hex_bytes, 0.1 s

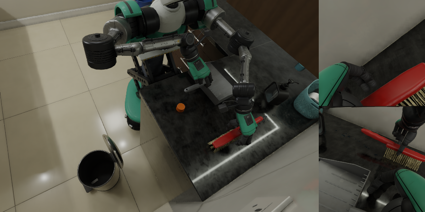R 276 606 520, 31 93 20, 53 0 -85, 54, tips 15 12 124, 24 81 126, 6 81 125, -10 40 66, -22 39 59. L 391 647 251, 0 100 0, -49 0 87, 53, tips 15 -13 124, 24 -81 125, 6 -81 125, -10 -40 66, -21 -39 59. Camera 1573, 9 86 50, 99 -11 0

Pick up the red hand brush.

80080080080080080070B8008008008008008008008008008008008008008008008008008008008008007B27FF7D68008008298007FF824801800800800800800800
